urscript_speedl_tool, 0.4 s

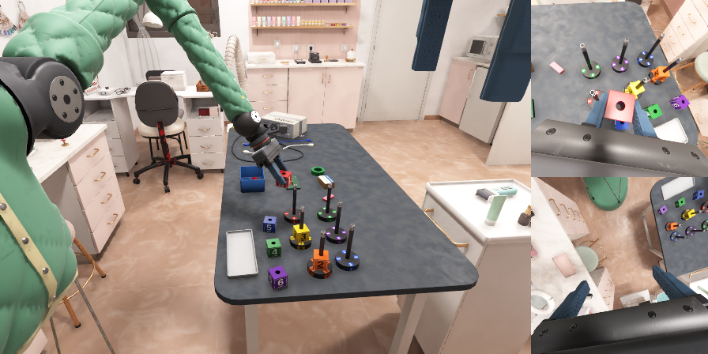R 149 36 249, 0 100 0, 6 0 100, 110. L 57 455 850, 55 80 -24, -39 0 -92, 40. Camera 642, 0 47 88, 100 1 0

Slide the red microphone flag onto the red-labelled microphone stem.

speedl(in_tool([0.001, 0.000, 0.000, 0.00, 0.00, 0.00]), a=5) # right
rq_move(0) # right
speedl(in_tool([0.006, -0.022, 0.004, 0.00, 0.00, 0.00]), a=5) # left
rq_move(198) # left
